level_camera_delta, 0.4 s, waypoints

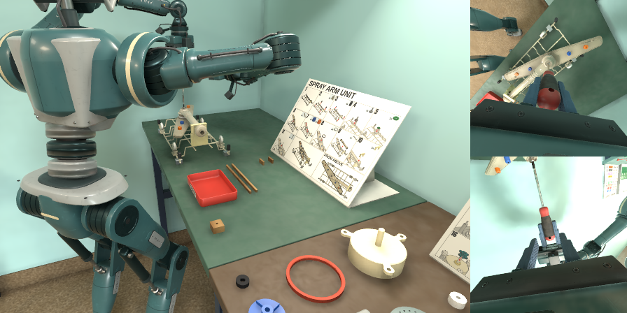R -125 177 1157, -84 5 54, -54 1 -84, 42. L -210 180 1216, -1 100 0, 54 0 84, 31. Base. Camera 466, 0 42 91, 100 0 0

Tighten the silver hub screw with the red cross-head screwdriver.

R500500500500500500500 L500503500499554500469 B500500500
